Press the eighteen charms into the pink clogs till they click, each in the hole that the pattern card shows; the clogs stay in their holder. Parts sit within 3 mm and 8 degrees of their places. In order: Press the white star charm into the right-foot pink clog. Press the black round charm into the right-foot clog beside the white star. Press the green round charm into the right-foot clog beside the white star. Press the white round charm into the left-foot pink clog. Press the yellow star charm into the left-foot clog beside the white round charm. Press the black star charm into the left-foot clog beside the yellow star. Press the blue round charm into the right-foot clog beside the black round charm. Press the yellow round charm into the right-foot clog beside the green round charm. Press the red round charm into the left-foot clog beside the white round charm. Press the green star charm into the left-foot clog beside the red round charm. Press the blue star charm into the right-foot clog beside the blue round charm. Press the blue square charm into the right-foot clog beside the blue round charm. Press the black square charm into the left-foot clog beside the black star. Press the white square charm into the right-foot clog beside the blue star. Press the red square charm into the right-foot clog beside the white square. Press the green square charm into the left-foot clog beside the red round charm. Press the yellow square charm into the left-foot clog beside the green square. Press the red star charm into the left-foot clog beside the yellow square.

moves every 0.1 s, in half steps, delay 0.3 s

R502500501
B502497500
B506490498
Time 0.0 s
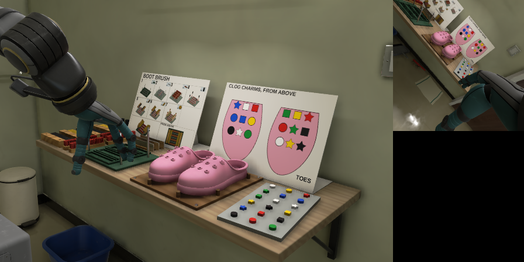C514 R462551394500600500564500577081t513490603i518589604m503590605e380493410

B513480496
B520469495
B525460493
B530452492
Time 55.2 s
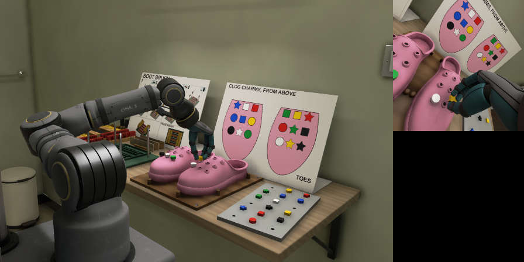C514 R505580497500600499586500551010t513527605i520550605m506548605e415554451

R503528497
R503520499
R503514499
R503508499
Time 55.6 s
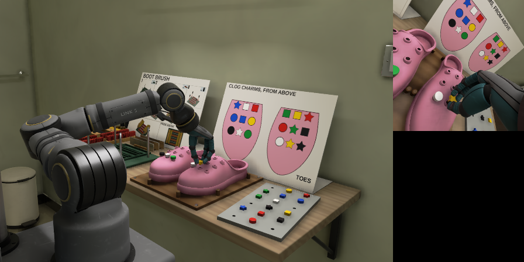C514 R505584496500600499586500551010t513527605i520550605m506548605e415556450

hold
hold
R503504499t500511497i499495498m499495497
R503508499t501518494i499491497m499491496
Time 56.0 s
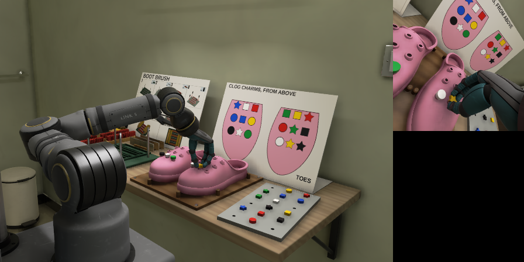C514 R505586496500600499586500551010t513527605i520550605m506548605e415557450

R503514499t502524490i498488495m499489494
R503518499
R503520499
R502520501
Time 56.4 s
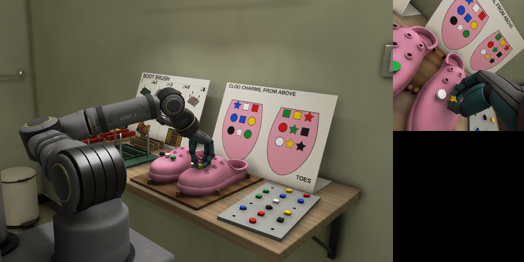C514 R505586496500600500586500551008t513527604i520549605m505547605e415557450

Rm500491496
R504518501
Rt503525490i498491497
hold
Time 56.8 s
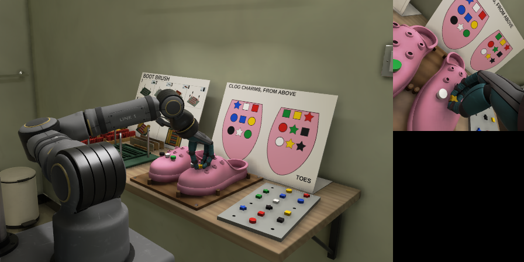C514 R505587496500600500586500551007t513527604i520548604m505546604e414558450

hold
R502506501t501513496i499495498m499495498
R502498501t499500500i500499500m500499500
R502490501t500499500i500501500m500501500
R503482499t500499500i500502500m500502500
R508466495500498500500t500499500i500502500m500502500e507486505
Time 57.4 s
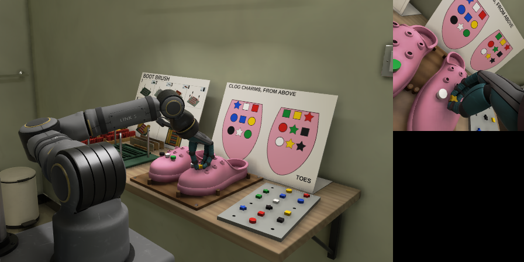C514 R505587496500600500586500551008t513527604i520548604m506546604e415558450

R522454487502494501500t500498500i500502500m500503500e518480514
R554460467502484501500t500495499i500506500m500508500
R587478448500474500500t500496500m500508501
R610502431500466500500t500498500i500505501m500507501e584448543
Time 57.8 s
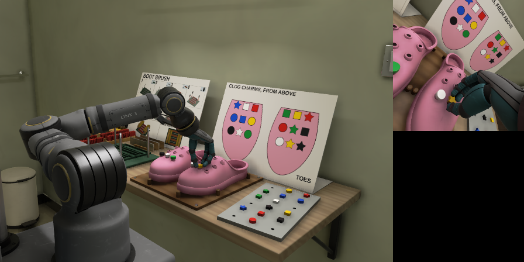C514 R505585496500600499586500551012t513524605i520550605m505548604e415556450

R621520427500464500500i500503501e603450544
R621536427500464500500e619460542
R618544428501464498500i500501500e627472537
R616554429501464498500e637484529
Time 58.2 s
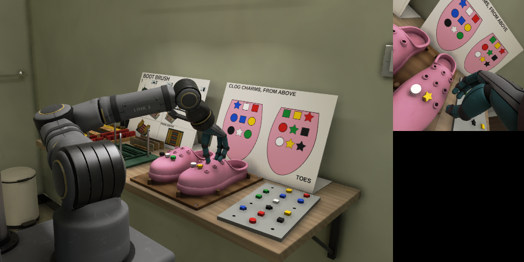C514 R516580490500600500579500561023t513520604i520556605m505556605e423549455

R610562431501466498500e640496520
R594566440500470500500e627506511
R575566452500476500500e602514503
R548560469e566518500
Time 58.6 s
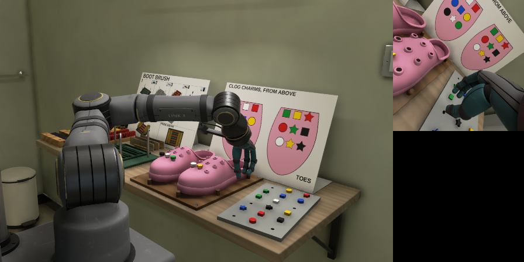C514 R536587478500600499565501576024t513521605i520558605m505558605e444544462

R526552482e539520500
R511540494
R503530497
hold
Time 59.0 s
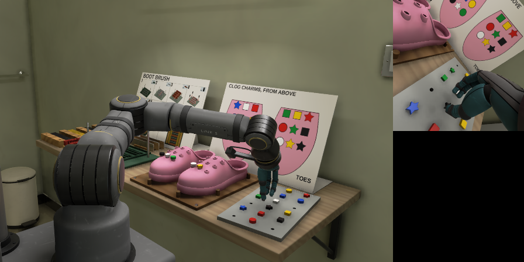C514 R549598469500600499553501585025t513521605i520558605m505558605e462545463

hold
R500502500500498500500
hold
hold
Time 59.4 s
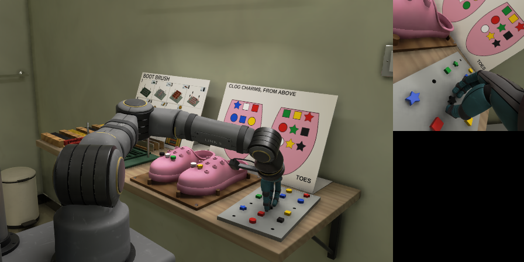C514 R550603468500600499552501585024t513521605i520558605m505558605e464548463

hold
Rt500506500i500495500m500495500
hold
R500504500i500494500m500495500
Rt500505500i500494500m500495500
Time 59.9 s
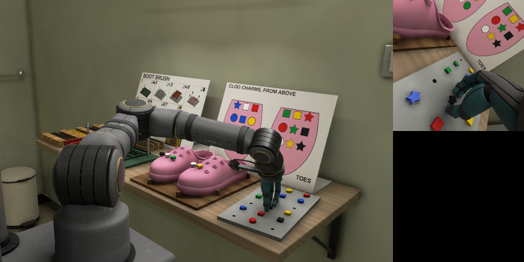C514 R550603468500600500552500586024t513521605i520558605m505558605e464548463

Rt500506500i500494500m500495500
Ri500494500m500495500
R501504503t500502500i500497500m500495500
Rt500506498i499497499m500499499
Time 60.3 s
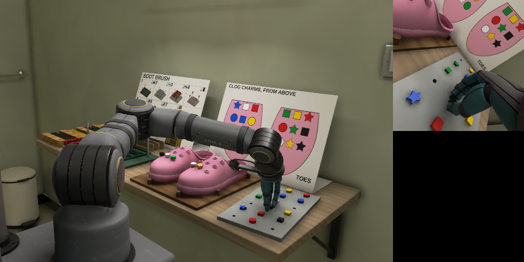C514 R550603468500600499552500586015t513525605i520552606m505552605e464548463

Rt501510497i499496498m500497498
Rt501512496
Rt501512496i499495498m500496498
hold
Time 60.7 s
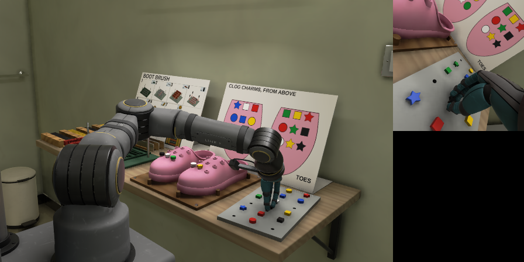C514 R550603468500600499551501586011t513525606i520549606m506548606e464547463

Rt501511497
hold
R500498500
R500488500
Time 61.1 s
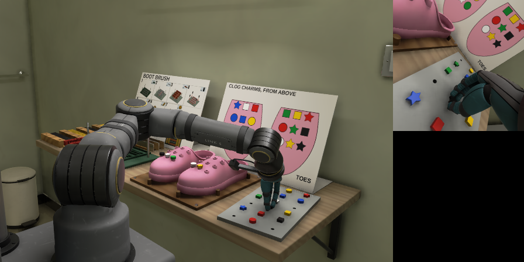C514 R550603468500600499551501586009t512527605i520549605m506549605e464548463

R494474504502504501500
R484458509502508501500
R462446522500514500500e442486501
R439438536500520500500
R419434548500528500500
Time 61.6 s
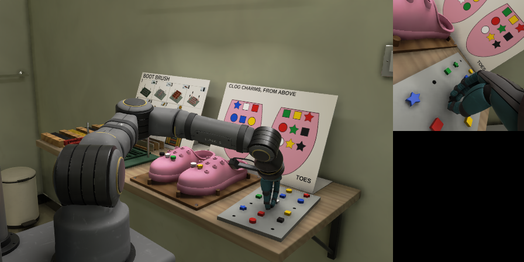C514 R550602468500600500552501586009t512527605i520549605m506549605e464547463

R409434553500532500500e374494483
R404436555500534500500e370506475
R401440556500534500500e379514468
R400442558500536500500e388522463
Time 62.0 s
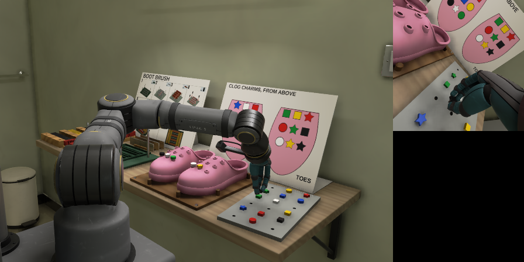C514 R542593474500600500560500580009t512527605i520549605m506549605e451544463

R398448559500536500500e398526458
R405460556500534500500t503511497m499495498e416532461
R420476546500528500500e436530466
R445496532500520500500e459530478
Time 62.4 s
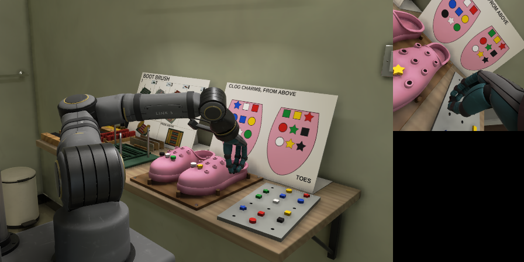C514 R526582483500600500575500567009t512527605i520549605m506549605e431545458

R470514516
R489520506
R499516502501502503500
hold
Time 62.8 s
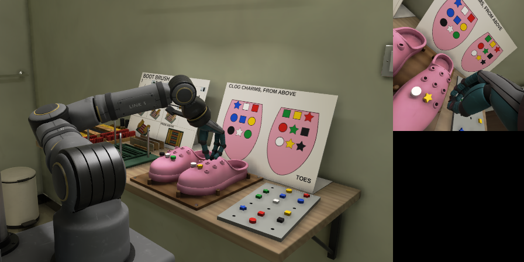C514 R511577491501600500585500553009t513527605i520549606m505549605e418551452

hold
Rt500511497m500496498
hold
hold
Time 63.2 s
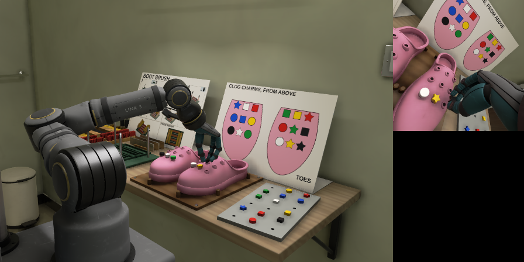C514 R510580492500600500586500551009t514527605i520549606m505548605e417552452

hold
R503514499
R503526499
R503532499
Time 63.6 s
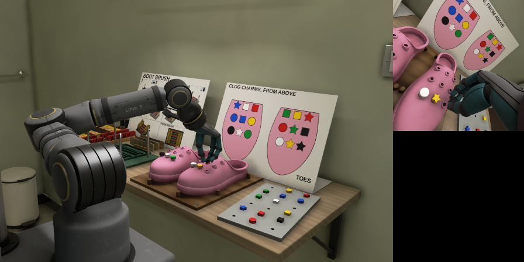C514 R510580492500600500586500551009t513527605i520549606m505549605e417552452

R503528499
R503520499
R501514498
hold
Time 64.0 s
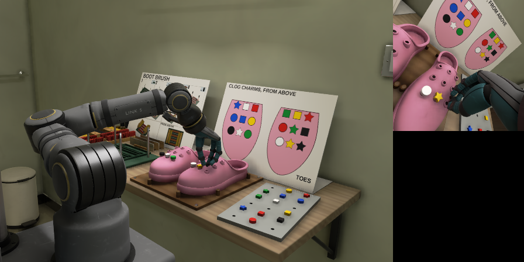C514 R510583492500600500586500551009t513527605i520549606m505549605e417553452

hold
hold
hold
R503504499t502516495i499492497m499493497
